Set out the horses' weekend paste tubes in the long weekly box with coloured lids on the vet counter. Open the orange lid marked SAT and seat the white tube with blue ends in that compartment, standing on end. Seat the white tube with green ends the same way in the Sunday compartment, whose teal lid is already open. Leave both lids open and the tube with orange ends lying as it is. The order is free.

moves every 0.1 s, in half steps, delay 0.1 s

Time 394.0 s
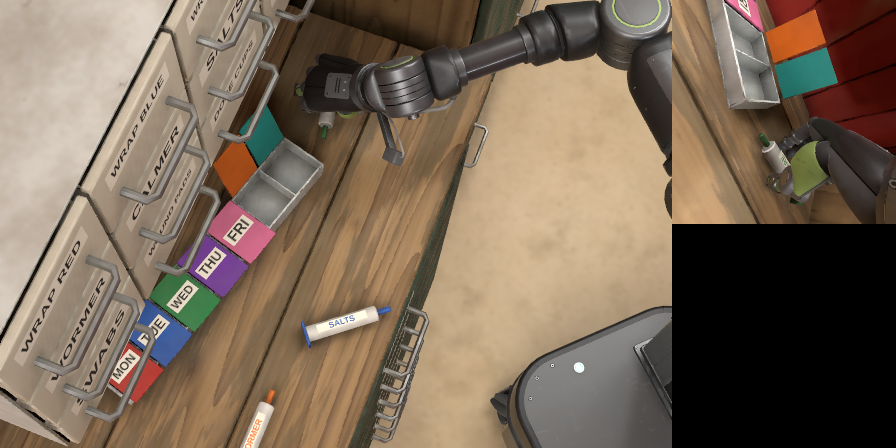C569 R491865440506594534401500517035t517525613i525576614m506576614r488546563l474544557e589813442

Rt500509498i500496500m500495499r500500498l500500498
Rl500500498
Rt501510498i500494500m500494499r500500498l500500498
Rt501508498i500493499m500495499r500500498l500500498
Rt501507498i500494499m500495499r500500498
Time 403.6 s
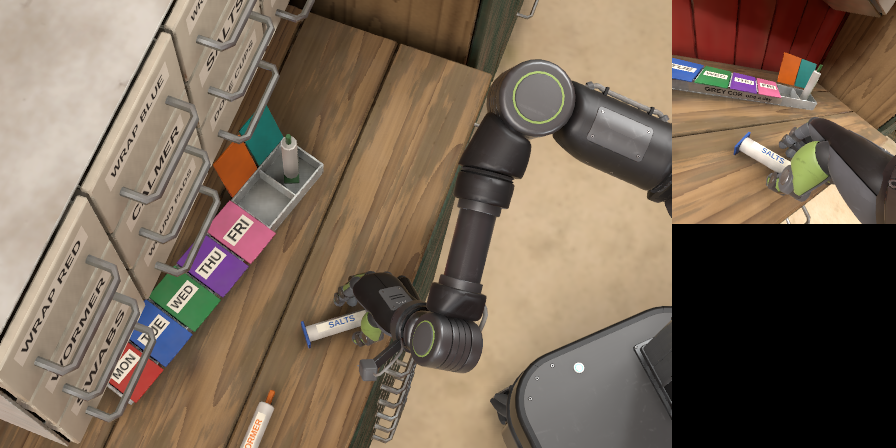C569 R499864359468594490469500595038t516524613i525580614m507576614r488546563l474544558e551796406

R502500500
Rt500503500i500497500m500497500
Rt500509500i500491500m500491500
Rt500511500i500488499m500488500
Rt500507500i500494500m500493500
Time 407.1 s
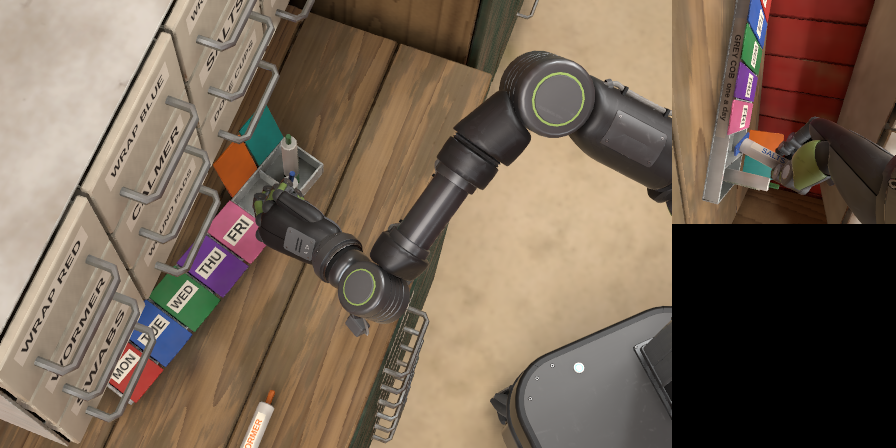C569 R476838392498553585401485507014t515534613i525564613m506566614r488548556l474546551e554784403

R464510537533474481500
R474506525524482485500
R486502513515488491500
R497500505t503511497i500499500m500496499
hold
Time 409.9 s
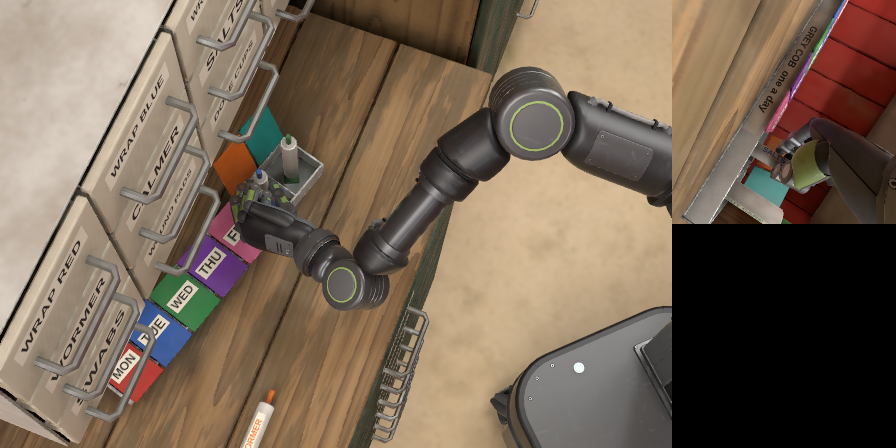C569 R468851400489531594401501488015t516534613i525565613m507566614r488548556l474546551e550791400

hold
Rt501505499i500498500m500497500
Rt501500500i500501500m500499500
Rt500499500m500501500
Rt500499499i500502500m500502499
Rt500499499i500504500m500503499
Rt500498500i500505501m500503500
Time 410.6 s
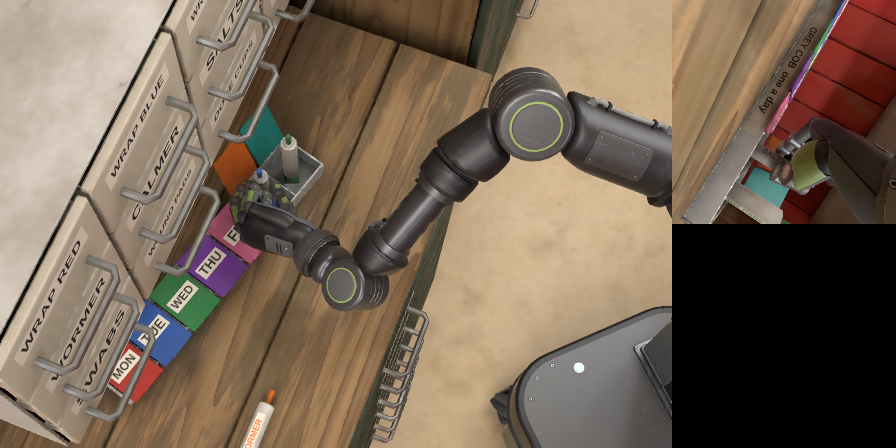C569 R468851400489531594401501488018t515532614i525565613m507568615r488548556l474546551e550791400

Rt501491500i500513501m500508500r500500501l500500501
Rr500497503l500499505
Rt501494500i501507500r500499505l500499504
Rt500498500r500500503l500499502
Rr500500502l500499502
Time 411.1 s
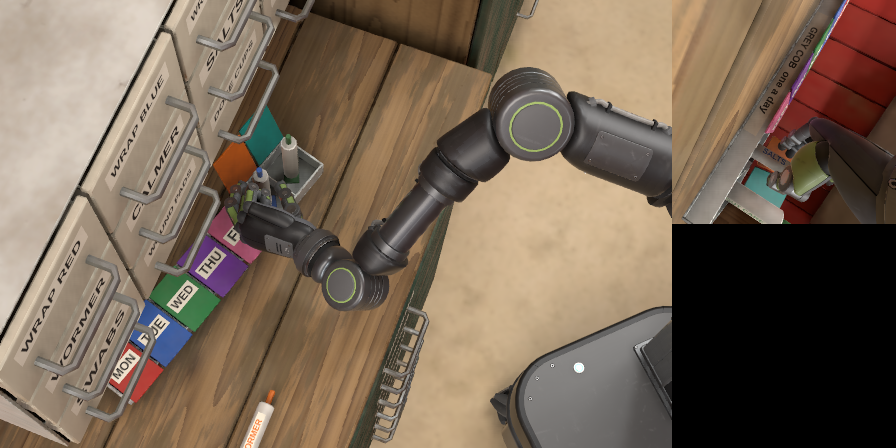C569 R468851400489531594401501488036t516524613i525576614m507576614r488546559l474545555e550791400

Rr500500504l500499503
R503496495
R504494487
R505490473
R506486458
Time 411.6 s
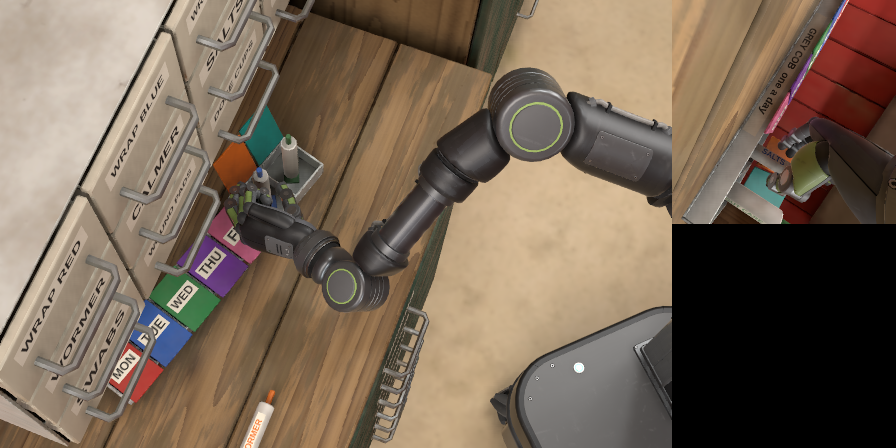C569 R468851399489531594401501488037t516523613i526576614m507576614r488546563l474543558e550791399

R510480445t500493500i500507500m500507500
R512474433t500488500i500513499m500513500
R512466424t500483500i500516498m500517500
R510460417t500482500i500516497m500518500
R510462427t500486500i500512497m500514500
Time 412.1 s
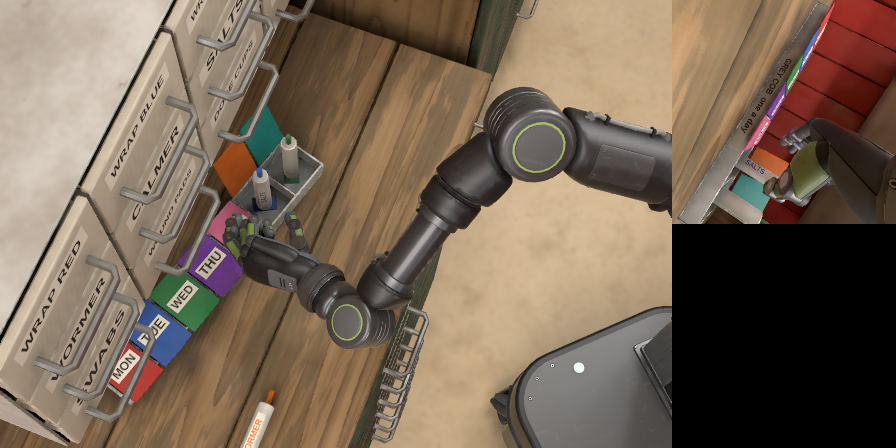C569 R470845383489531594401501488065t516510614i526590612m507591614r488546564l474543558e549788389

R510470445e499498474
R506482468t500496500
R504492487
hold
hold
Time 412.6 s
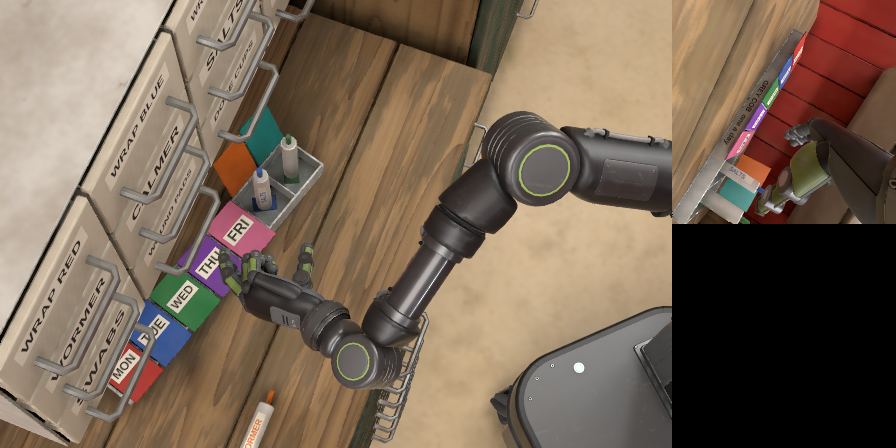C569 R471840373489531594401501488083t516498614i526600610m507602614r488546564l474543558e549788385

hold
hold
hold
hold
hold
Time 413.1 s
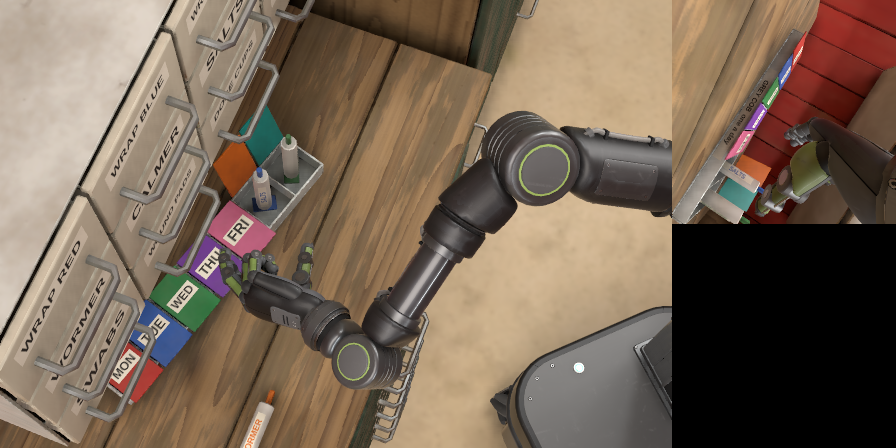C569 R471840373489531594401501488083t516498614i526600610m507602614r488546564l474543558e549788385

hold
hold
hold
hold
hold
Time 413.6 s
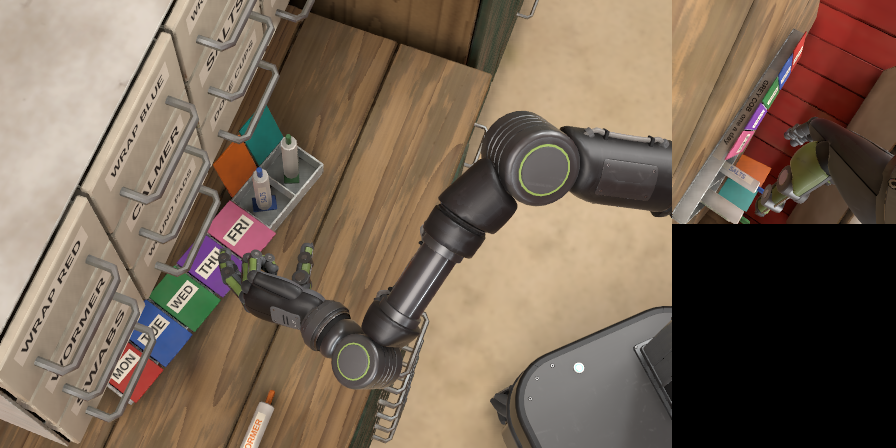C569 R471840373489531594401501488083t516498614i526600610m507602614r488546564l474543558e549788385

done
